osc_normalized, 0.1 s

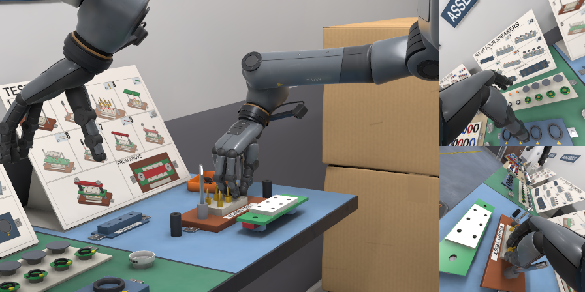R 442 -479 46, 2 3 -100, 56 83 3, 13, tips 16 32 123, 25 61 124, 6 62 125, -13 42 57. L 605 -30 217, 0 0 -100, -100 1 0, 96, tips 17 13 122, 29 -106 123, 6 -107 125, -18 -107 121. Camera 181 862 419, 21 -96 -20, -98 -21 -3

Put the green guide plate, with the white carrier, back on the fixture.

[0.001, 0.000, 0.012, 0.000, 0.000, 0.000, 0.73, 0.000, 0.000, 0.000, 0.000, 0.000, 0.000, 0.000, 0.000, 0.000, 0.000, -0.001, 0.007, 0.000, 0.000, 0.000, 0.000, 0.000, 0.000, -1.00, 0.000, 0.000, 0.000, 0.000, 0.000, 0.000, 0.000, 0.000, 0.000, 0.000, 0.000, 0.000]
